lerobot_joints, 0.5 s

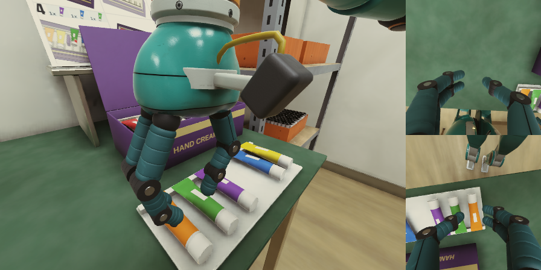R joints 79 50 -63 129 85 -91 -9, 317 -83 86, -2 7 -100, -22 97 7, 32, tips 0 -25 145, 12 24 147, -12 24 147. L joints 86 64 -63 112 -85 94 -4, 419 183 144, -1 0 -100, 32 -95 0, 31, tips 0 25 145, 12 -24 146, -12 -24 146. Torso joints 478. Base. Head -25 25. Camera 191 -39 214, 82 -38 -42, -42 -91 0
{"right_j1.pos": 78.9, "right_j2.pos": 50.2, "right_j3.pos": -63.5, "right_j4.pos": 129.1, "right_j5.pos": 85.5, "right_j6.pos": -91.2, "right_j7.pos": -9.1, "right_grip.pos": 25, "right_thumb_x.pos": 0.0, "right_thumb_y.pos": -25.1, "right_thumb_z.pos": 145.5, "right_index_x.pos": 11.5, "right_index_y.pos": 24.1, "right_index_z.pos": 146.8, "right_middle_x.pos": -11.5, "right_middle_y.pos": 24.0, "right_middle_z.pos": 146.6, "left_j1.pos": 85.6, "left_j2.pos": 63.9, "left_j3.pos": -62.9, "left_j4.pos": 112.5, "left_j5.pos": -84.6, "left_j6.pos": 93.9, "left_j7.pos": -4.0, "left_grip.pos": 25, "left_thumb_x.pos": 0.0, "left_thumb_y.pos": 24.8, "left_thumb_z.pos": 145.1, "left_index_x.pos": 11.5, "left_index_y.pos": -23.7, "left_index_z.pos": 146.4, "left_middle_x.pos": -11.5, "left_middle_y.pos": -23.9, "left_middle_z.pos": 146.4, "t1.pos": 477.9, "forward.pos": 0.0, "left.pos": 0.0, "turn_left.pos": 0.0, "pan.pos": -25.1, "tilt.pos": 25.1}

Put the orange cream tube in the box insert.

{"right_j1.pos": 76.9, "right_j2.pos": 49.6, "right_j3.pos": -65.8, "right_j4.pos": 132.0, "right_j5.pos": 81.7, "right_j6.pos": -90.5, "right_j7.pos": -11.9, "right_grip.pos": 26, "right_thumb_x.pos": 0.0, "right_thumb_y.pos": -25.4, "right_thumb_z.pos": 145.4, "right_index_x.pos": 11.5, "right_index_y.pos": 24.2, "right_index_z.pos": 146.8, "right_middle_x.pos": -11.5, "right_middle_y.pos": 24.2, "right_middle_z.pos": 146.5, "left_j1.pos": 85.6, "left_j2.pos": 63.9, "left_j3.pos": -62.9, "left_j4.pos": 112.4, "left_j5.pos": -84.6, "left_j6.pos": 93.9, "left_j7.pos": -4.0, "left_grip.pos": 25, "left_thumb_x.pos": 0.0, "left_thumb_y.pos": 24.9, "left_thumb_z.pos": 145.1, "left_index_x.pos": 11.5, "left_index_y.pos": -23.9, "left_index_z.pos": 146.1, "left_middle_x.pos": -11.5, "left_middle_y.pos": -24.0, "left_middle_z.pos": 146.4, "t1.pos": 478.0, "forward.pos": 0.1, "left.pos": -0.1, "turn_left.pos": 0.0, "pan.pos": -25.0, "tilt.pos": 25.1}
